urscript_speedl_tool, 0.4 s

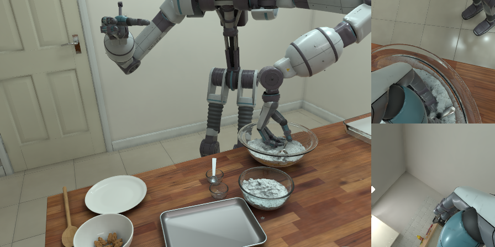R -201 129 1105, 77 -7 -64, -64 -10 -76, 119, tips 21 -14 152, 30 130 154, 6 130 155. L 348 584 1035, 60 72 -35, 71 -68 -18, 11, tips 22 -42 153, 29 -73 155, 6 -74 154. Camera 642, -2 43 90, 100 6 0

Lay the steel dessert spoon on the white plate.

speedl(in_tool([0.000, 0.000, 0.000, 0.00, 0.00, 0.00]), a=5) # right
rq_move(0) # right
set_thumb([0.000, 0.000, 0.000]) # right
set_index([0.000, 0.000, 0.000]) # right
set_middle([0.000, 0.000, 0.000]) # right
speedl(in_tool([0.000, 0.000, 0.000, 0.00, 0.00, 0.00]), a=5) # left
rq_move(255) # left
set_thumb([-0.002, -0.003, 0.000]) # left
set_index([0.000, 0.023, 0.001]) # left
set_middle([0.000, 0.019, 0.000]) # left
